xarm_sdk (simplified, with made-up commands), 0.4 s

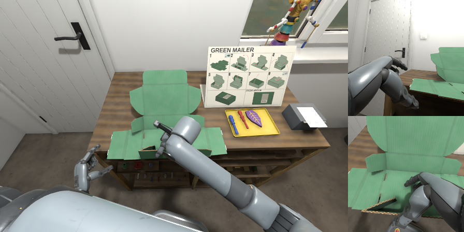R 395 146 815, -39 42 -82, 91 3 -42, 63, tips 18 -9 122, 28 97 126, 6 44 75, -13 40 66. L 286 370 803, 87 -17 -47, -45 -66 -60, 60, tips 17 6 123, 28 -98 125, 6 -44 75, -13 -40 67. Base. Head 15 52. Camera 121 19 1404, 59 16 -79, 26 -97 0
right.set_servo_cartesian([395.3, 146.2, 815.3, -153.0, -23.3, 80.8])
right.set_gripper_position(559)
right.move_thumb(17.5, -9.2, 121.7)
right.move_index(28.1, 96.7, 125.8)
right.move_middle(5.6, 44.0, 75.0)
right.move_ring(-13.1, 39.7, 66.5)
left.set_servo_cartesian([286.1, 370.0, 802.6, -127.6, -40.3, -74.4])
left.set_gripper_position(530)
left.move_thumb(16.7, 5.6, 123.4)
left.move_index(28.2, -97.7, 125.1)
left.move_middle(5.6, -43.8, 74.7)
left.move_ring(-13.1, -40.2, 66.6)
base.move(0.0, 0.0, 0.0)
head.move(15.0, 52.0)

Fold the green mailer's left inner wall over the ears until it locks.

right.set_servo_cartesian([392.2, 145.0, 804.8, -151.1, -22.0, 80.0])
right.set_gripper_position(527)
right.move_thumb(18.0, -8.2, 121.9)
right.move_index(27.2, 91.8, 126.6)
right.move_middle(5.6, 44.0, 75.1)
right.move_ring(-13.3, 40.2, 66.7)
left.set_servo_cartesian([286.1, 371.8, 797.3, -126.0, -39.8, -74.8])
left.set_gripper_position(534)
left.move_thumb(16.6, 5.6, 123.4)
left.move_index(28.4, -98.2, 125.0)
left.move_middle(5.6, -43.8, 74.8)
left.move_ring(-13.2, -40.2, 66.7)
base.move(-0.1, 0.0, 0.0)
